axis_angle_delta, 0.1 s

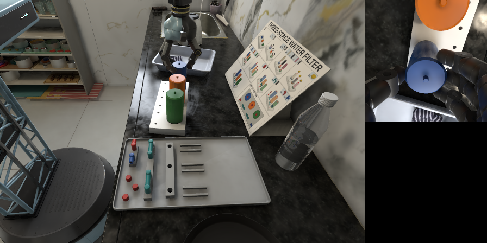R 689 95 143, 0 -1 -100, -100 2 0, 56, tips 0 -41 176, 30 23 178, 0 38 178, -30 22 178. Base. Camera 618 -618 516, 9 72 -69, 99 -10 3

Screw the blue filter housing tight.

position: 0.0 0.1 0.7; rotation: 0.00 0.01 1.00 1.9; gripper: 5.7; thumb: 0.0 -0.1 0.0; index: 0.0 0.1 0.0; middle: 0.0 0.1 0.0; ring: 0.0 0.1 0.0
base: 0.0 0.0 0.0
